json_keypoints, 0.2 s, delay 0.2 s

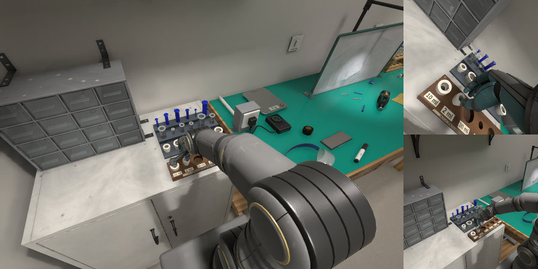R 413 10 64, 0 0 -100, 100 -1 0, 12, tips 13 26 105, 20 51 106, 6 52 105. Base. Head -24 46. Camera 13 126 603, 63 -28 -72, -41 -91 0
{"arm": {"points": [412.7, 10.1, 184.3, 397.1, 9.7, 64.3, 429.5, 9.4, 64.4], "thumb": [13.0, 26.4, 104.9], "index": [20.4, 50.7, 105.7], "middle": [5.5, 52.2, 105.5]}, "base": [0.0, 0.0, 0.000], "head": [-0.420, 0.803]}

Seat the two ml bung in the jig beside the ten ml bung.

{"arm": {"points": [412.2, 10.7, 182.9, 402.7, 10.2, 62.9, 422.7, 10.0, 62.9], "thumb": [13.1, 35.5, 104.4], "index": [19.5, 41.1, 106.0], "middle": [5.6, 42.5, 105.1]}}
